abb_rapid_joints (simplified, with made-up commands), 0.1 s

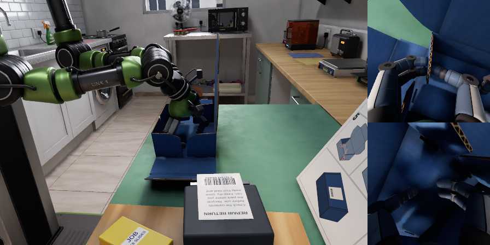R joints -15 10 87 14 -60 149, 571 -76 7, 4 -8 -100, -75 -66 2, 34, tips 0 -28 132, 12 22 131, -12 24 132. L joints -15 2 94 25 -51 101, 603 81 37, 55 15 -82, 27 -96 0, 0, tips 0 7 127, 12 -8 129, -12 -8 131. Torso joints 650. Base. Camera 656 -733 351, -13 91 -38, 99 12 -5
T_ROB_R: MoveAbsJ [-15.2,9.7,86.9,14.2,-60.1,149.3], v10, fine, tool0;
T_ROB_R: g_MoveTo 33.9;
T_ROB_R: Set_thumb [0.0,-27.8,131.6];
T_ROB_R: Set_index [11.5,22.0,130.7];
T_ROB_R: Set_middle [-11.5,24.4,131.9];
T_ROB_L: MoveAbsJ [-15.4,2.3,94.2,24.7,-51.1,100.7], v10, fine, tool0;
T_ROB_L: g_MoveTo 0.0;
T_ROB_L: Set_thumb [0.0,6.8,127.3];
T_ROB_L: Set_index [11.5,-7.6,129.3];
T_ROB_L: Set_middle [-11.5,-7.6,131.1];
Set_torso [649.5];
Set_base [0.0,0.0,0.0];

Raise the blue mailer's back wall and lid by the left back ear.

T_ROB_R: MoveAbsJ [-15.4,9.9,95.1,12.4,-69.2,151.8], v400, fine, tool0;
T_ROB_R: g_MoveTo 62.7;
T_ROB_R: Set_thumb [0.0,-54.3,133.3];
T_ROB_R: Set_index [11.5,30.2,130.6];
T_ROB_R: Set_middle [-11.5,32.3,131.3];
T_ROB_L: MoveAbsJ [-15.5,2.2,94.0,25.1,-51.0,100.6], v40, fine, tool0;
T_ROB_L: Set_thumb [0.0,-5.8,118.8];
T_ROB_L: Set_index [11.5,3.8,123.4];
T_ROB_L: Set_middle [-11.5,6.7,119.9];
Set_base [0.1,0.1,0.0];
